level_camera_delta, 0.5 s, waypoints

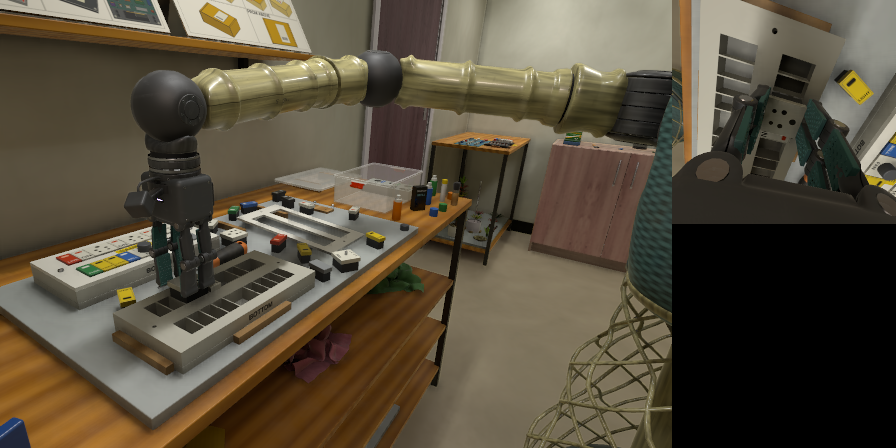R -204 273 519, 0 100 0, -84 0 54, 41. Base. Camera 1138, 2 34 94, 100 -5 0

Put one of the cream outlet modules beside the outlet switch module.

R501516501500500500491 B500500500
